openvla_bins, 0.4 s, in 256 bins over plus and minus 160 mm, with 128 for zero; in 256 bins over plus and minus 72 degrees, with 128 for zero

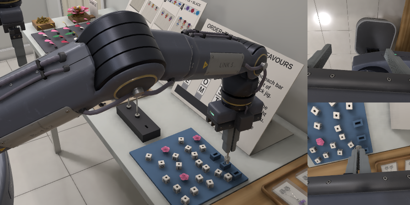R 173 99 795, 0 83 56, 93 -21 31, 3. L -342 -130 879, -1 83 56, 42 51 -75, 110. Base. Camera 615, 0 -83 -56

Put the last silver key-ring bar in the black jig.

70 99 164 128 173 158 0 128 128 128 128 128 128 255 128 128 128
